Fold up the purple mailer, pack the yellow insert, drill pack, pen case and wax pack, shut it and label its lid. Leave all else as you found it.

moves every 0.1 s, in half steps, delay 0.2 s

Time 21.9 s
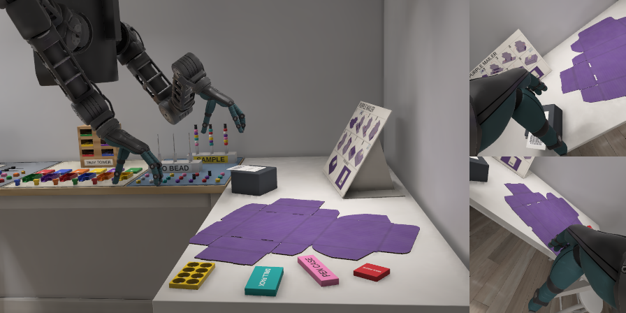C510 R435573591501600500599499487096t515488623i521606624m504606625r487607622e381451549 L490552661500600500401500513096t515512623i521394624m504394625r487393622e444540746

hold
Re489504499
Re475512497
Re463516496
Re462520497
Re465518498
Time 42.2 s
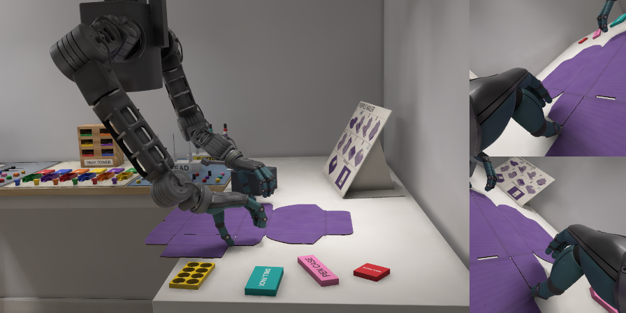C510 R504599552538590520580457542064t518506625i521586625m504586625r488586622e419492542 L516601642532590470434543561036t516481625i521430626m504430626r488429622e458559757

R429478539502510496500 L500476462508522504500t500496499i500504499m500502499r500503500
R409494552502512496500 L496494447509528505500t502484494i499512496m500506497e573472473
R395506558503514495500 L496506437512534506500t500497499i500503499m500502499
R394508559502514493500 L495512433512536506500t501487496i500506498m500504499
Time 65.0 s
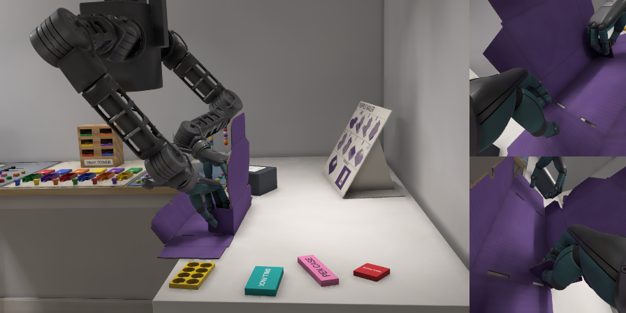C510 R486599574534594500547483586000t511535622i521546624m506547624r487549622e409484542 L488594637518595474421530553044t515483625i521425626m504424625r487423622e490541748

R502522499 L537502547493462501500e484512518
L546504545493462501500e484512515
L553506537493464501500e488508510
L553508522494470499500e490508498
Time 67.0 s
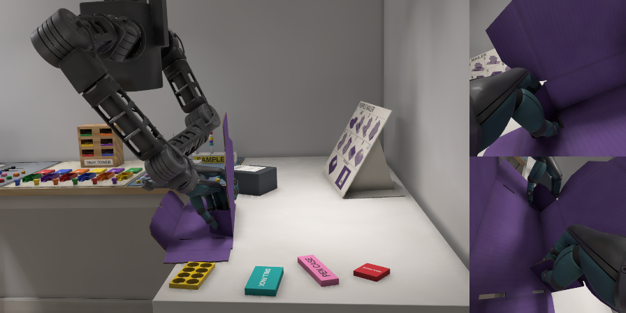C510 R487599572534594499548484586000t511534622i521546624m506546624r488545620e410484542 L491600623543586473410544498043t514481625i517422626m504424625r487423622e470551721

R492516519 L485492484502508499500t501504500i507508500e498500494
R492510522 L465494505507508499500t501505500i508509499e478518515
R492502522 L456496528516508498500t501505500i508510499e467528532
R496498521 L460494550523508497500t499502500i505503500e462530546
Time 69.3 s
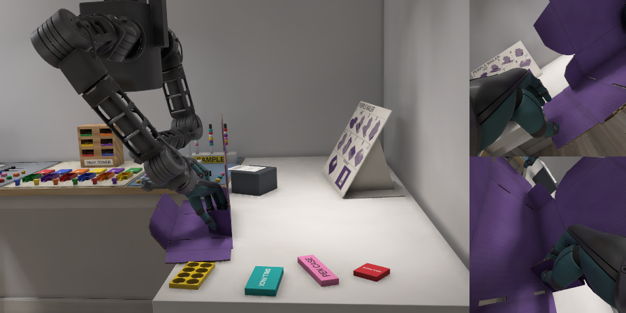C510 R486600573534594499548483586000t512534622i521546624m504546623r489545620e410485542 L467598655540590485410542515043t515482624i521424625m504424625r487423622e453560753

hold
L484500500502496499500e471506493
L463502496502490496500e437512482
L432504488502482493500e392516464
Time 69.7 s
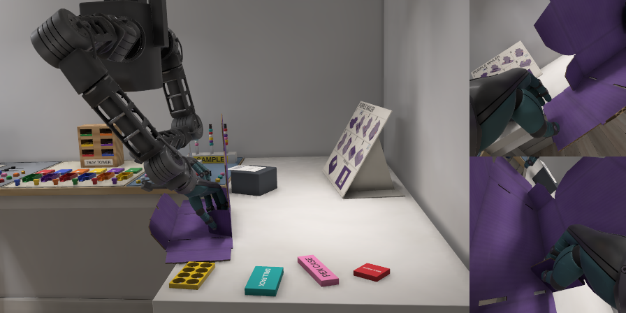C510 R486600573534594499548483586000t512534622i521546624m504546623r489545620e410485542 L467598655540590485410542515043t515482624i521424625m504424625r487423622e453560753

L413508485504476489500e364510452
L405518484504482486500e366498454
L415530486505494483500e390488465
L442546495505504483500e428488481
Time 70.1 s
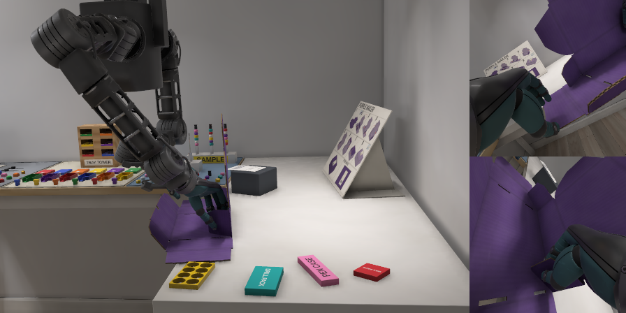C510 R486600573534594499548483586000t512534622i521546624m504546623r489545620e410485542 L456598653545589491411546506043t515482624i521424625m504424625r487423622e435563747

L466556499504508486500
R502516503 L495552504504508492500
R502510506 L514540504
R503506507 L530524509500502500500
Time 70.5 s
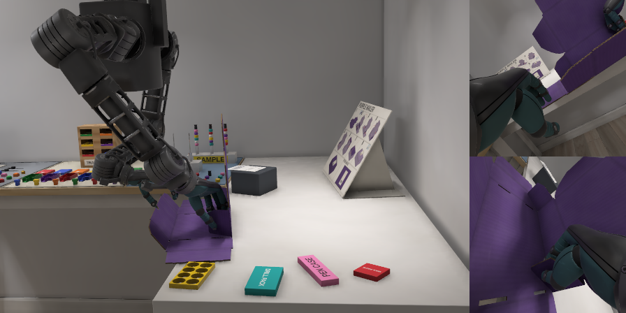C510 R486600573534594499548483586000t511534622i521546624m504546623r489545620e410485542 L443606651554584495417555507043t515482624i521424625m504424625r487423622e419561742

R502502509 L534510514500502500500
L538502518500502500500
L538500518500504500500
L538502518
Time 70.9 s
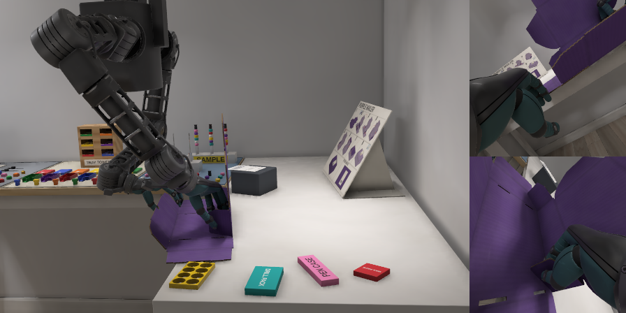C510 R486599574534594499548484586000t512534622i521546624m504546623r489546621e410485542 L447612652556583494418556509043t515482624i521425625m504425625r487423622e421561743

R500504503 L538500518500504500500
L538500518
L538500518500502500500
L535502518500502500500
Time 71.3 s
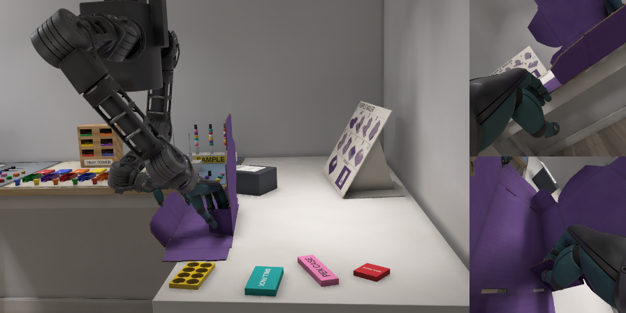C510 R486599574534594500548483586000t512534622i521546624m504546623r488546621e410485542 L455612656555583492418556511042t515482624i521425625m504425625r487423622e426562748

L534502517500504500500
L526502513m500499500
L517500509
L508500504
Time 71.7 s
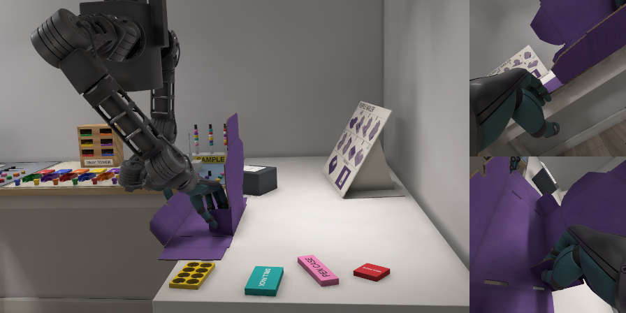C510 R486599574534594500548483586000t512534622i521546624m504546623r488546621e410485542 L462612659555583491418556513042t515482624i521424625m504425625r487423622e430562753

Lm500499501
hold
hold
hold
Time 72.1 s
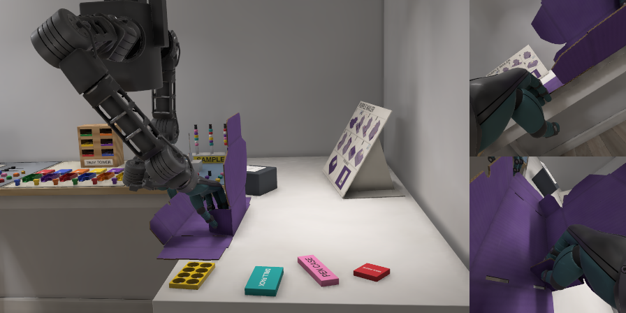C510 R486599574534594500548483586000t512534622i521546624m504546623r488546621e410485542 L464612660555583491418556513043t515482624i521424625m504424626r487423622e431562755

hold
L499502498
hold
hold
Rt507528488m501493496r500496498 Lm500500499
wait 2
L497496502
L494488502
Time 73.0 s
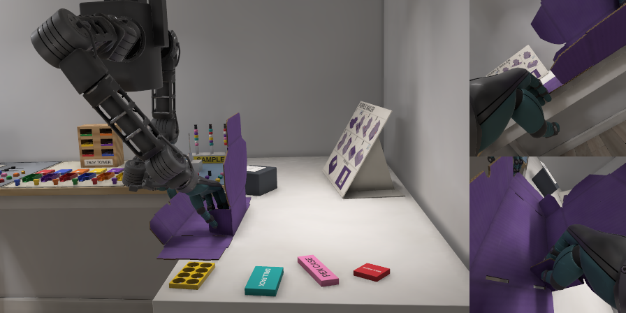C510 R486599574534594500548483586000t512534622i521546624m504546623r488546621e410485542 L464612660555583491418556513043t515482624i521424625m504424625r487423622e431562754

R500510500 L490468503
R500516500 L493450501e503500513
R500518500 L509438498498500504500e511500514
R500520500 L533438494496502508500
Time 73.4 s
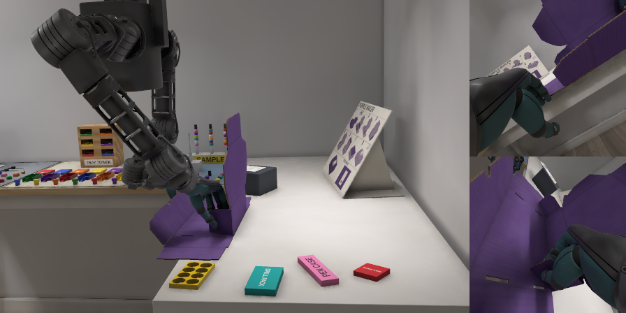C510 R486599574534594500548483586000t512534622i521546624m504546623r488546621e410485542 L463609660555583491418556513043t515482624i521424625m504424625r487423622e430562755

L562452488493502513500
L585470481489502519500
R500520500 L602484474488500523500
L608488472486500524500e551500487
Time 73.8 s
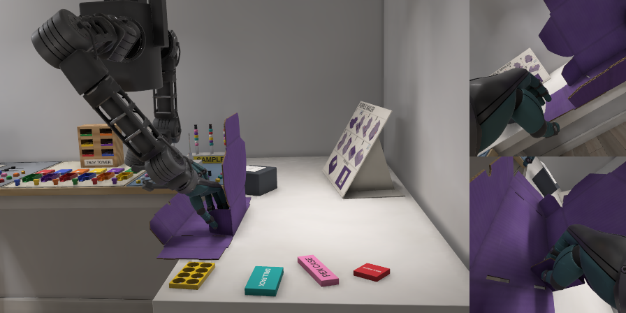C510 R486600575534594500548483586000t511534622i521546624m504546623r488546621e410485542 L468598658551585488415552513043t515482624i521425625m504424625r487423622e434562758

L605494468486502524500e555498482
L595496465488502520500e550498473
L568504453491502515500e535500457
L540508445e523500446
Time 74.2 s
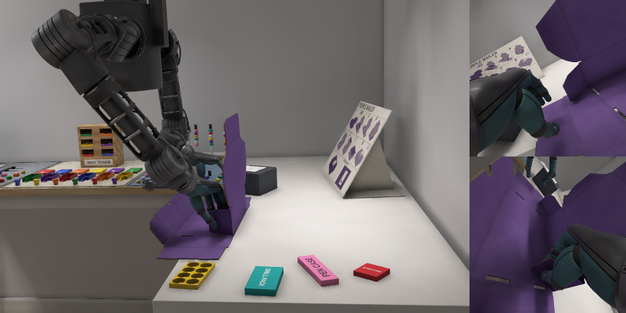C510 R486600575534594500548483586000t512534622i521546624m505546623r488546621e410485542 L489595651536591480408538509043t515482624i521425625m504424625r487423622e443562755

L505510445500500500500e507500441
L480506452506498495500
L458506464510498490500
R500518500 L453504471511500488500
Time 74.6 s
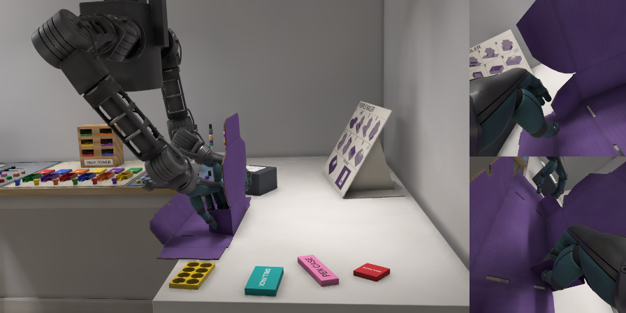C510 R486600575534594500548483586000t512534622i521546624m504546623r488546621e410485542 L498597641530592476406533508043t515482624i521424625m504424625r487423622e448561745

R500512500 L462502482508500491500
R502506499 L476500489505500496500
R503498500 L488502497
R503494500 L494500499502500499500
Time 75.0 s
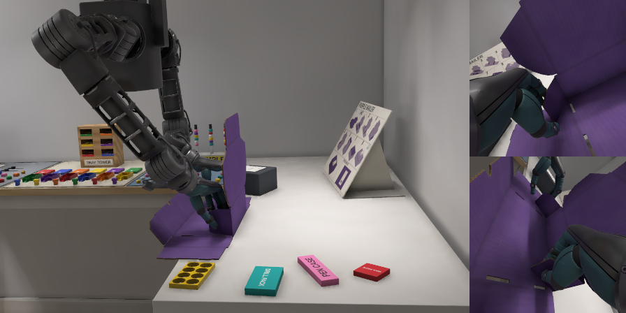C510 R486600574534594499548483586000t512534622i521546624m504546623r488546621e410485542 L490598634536591482408538510044t515482624i521424625m504424625r487423622e444561737

R503494500
hold
L500502500i501502500
hold
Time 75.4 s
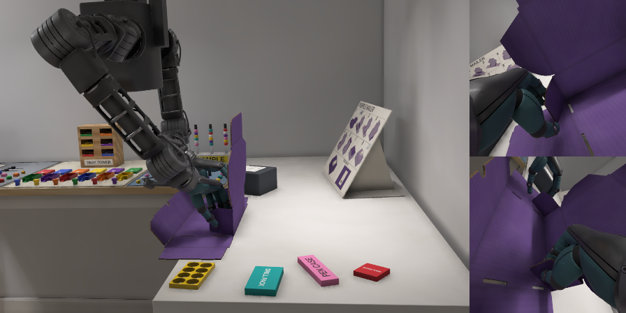C510 R487599574533594500548483586000t512534622i521546624m504546624r487546621e410484542 L489597634537591484409539510044t515482624i521424625m504424625r487423622e443562736

hold
hold
hold
R502498499
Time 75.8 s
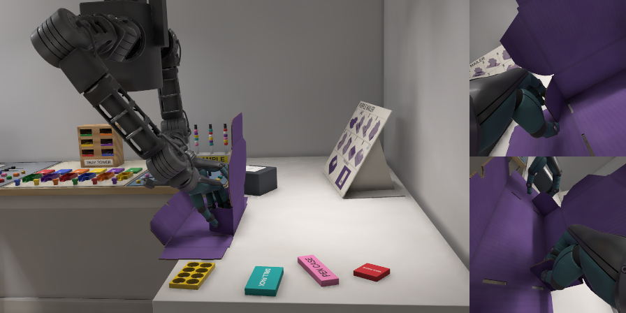C510 R487599574533594500548483586000t512534622i521546624m504546624r487546621e410484542 L489598634537591484409539510043t515482624i521425625m504424625r487423622e443561736

hold
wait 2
L496500495e509500495
L493500491500498500500i499500500e516498488
R502500499 L489500480496496498500e522494480
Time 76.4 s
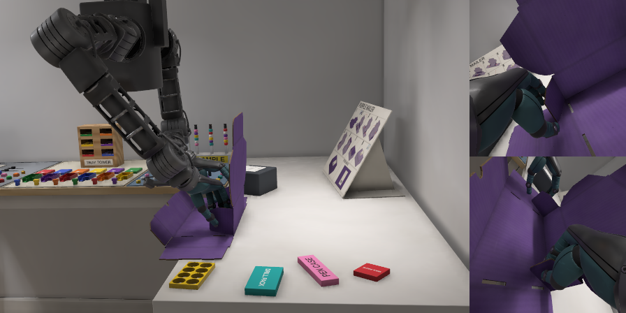C510 R487598574533594500548483586000t512534622i521546624m504546624r487547621e410484542 L489598634537591484409539510043t515482624i521425625m504424625r487423622e443561736

L486500473492496496500e524492473
L488502469489496496500e526492474
R501502502 L492502471488498497500i501500501e515494478
R500506500 L494500477489498499500e505496483
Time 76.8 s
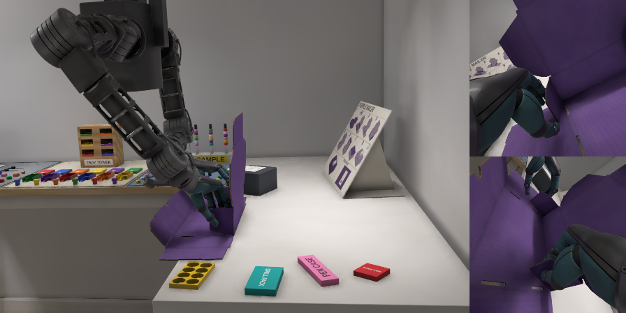C510 R487598574533594500548483586000t512534622i521546624m504546624r487547621e410484542 L487598630539590482409540507043t515482624i520425625m504424625r487423622e447561732

R498512501 L495500484492500499500
R497520500t506528488r501495497
R497524500 L500500497
hold
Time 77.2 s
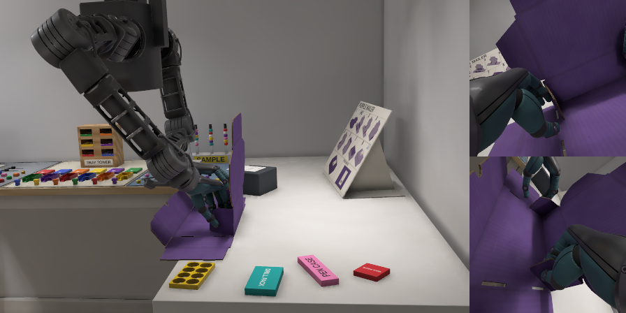C510 R487599574533594500548483586000t512534622i521546624m504546624r487546621e410485542 L486598625540588476409542502043t515482624i521425626m504424625r487423622e449560729

Rt507528488r501497499 Li501498499
hold
hold
hold
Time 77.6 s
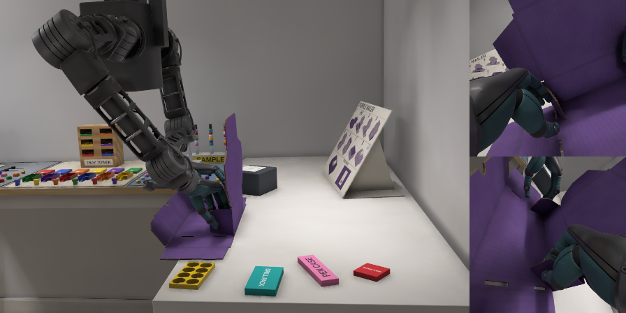C510 R487600574534594500547483586000t512534622i521546624m505546623r487546621e410485542 L486598625540588476409542502043t515482624i521425625m504424625r487423622e449560729

Le516496498
Le543488493
Li501498500e568482489
Le576476483
L500498500e573470480
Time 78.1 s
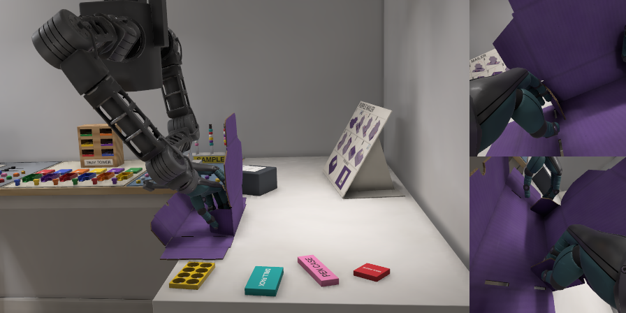C510 R487600574534594500547483586000t512534622i521546624m505546623r487546621e410485542 L485598625540588475409542502043t515482624i521424625m504424625r487423622e452559728

Li500498501e571466477
Le567462475
Le563458470
Le559454468
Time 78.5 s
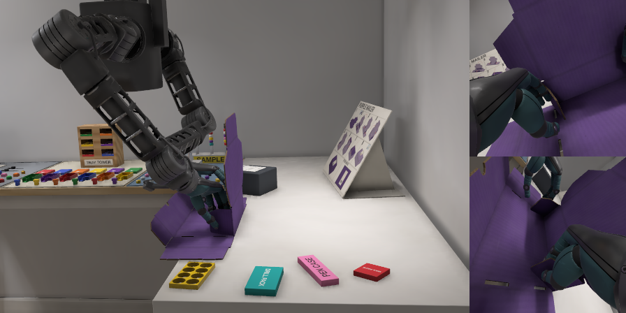C510 R487600574534594500548483586000t512534622i521546624m505546623r487546621e410485542 L486598625540588475409542502043t515482624i521424625m504424625r487423622e467553725

Li501499500e555452466
L502502499500500500500e541460468
L501502492496500498500e517478473
L502504478492498499500e495492478
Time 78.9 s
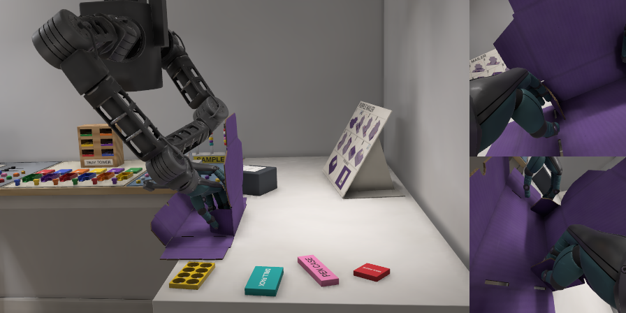C510 R487600574534594500548483586000t512534622i521546624m505546623r487546621e410485542 L486598625540588475409542502043t515482624i521424626m504424625r487423622e478545719

L510504461488498497500i502499500e484498474
L518502449486498498500e483496470
L524500450489500499500i503502500e484498474
L523500471496500498500i502502500e486502488
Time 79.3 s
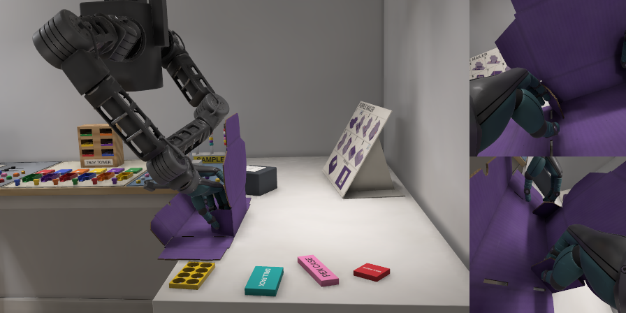C510 R487600574534594499548483586000t512534622i521547624m505546623r488545620e410485542 L487599620543585471410544497044t515482624i520422625m504424625r487423622e479542714

Le487508500
L495502509502500499500e489514512
L478502530507500499500e486522524
L469502545517500499500i499499500e481530533
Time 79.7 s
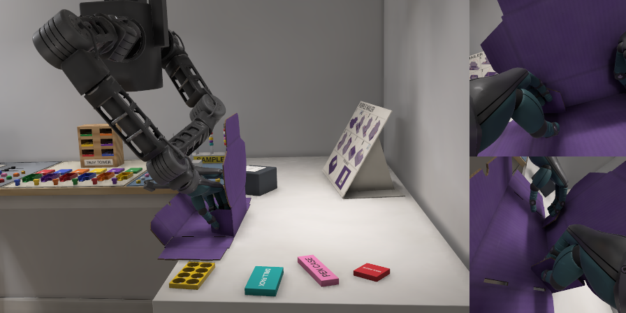C510 R487600574534594499548483586000t512534622i521547624m505546623r488545620e411485542 L491598614544584468411545496043t515482624i523425625m504424625r487423622e476542710

L471502554526500497500e476532537
L478498559530500496500e475532543
L481494566529502497500i499499500e474532551
L478490574523504500500i499500500e473536568
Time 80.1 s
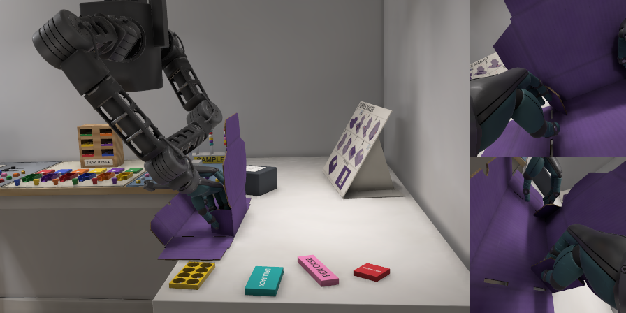C510 R487600574534594499548483586000t512534622i521547624m505546623r488545620e410485542 L486598623545587479411546501043t515482624i522425625m504424625r487423622e472548716

L467484583512506503500e463540588
L454480590505506503500e450540604
L446480592499506506500e435536611
L441490583498506504500e425528601
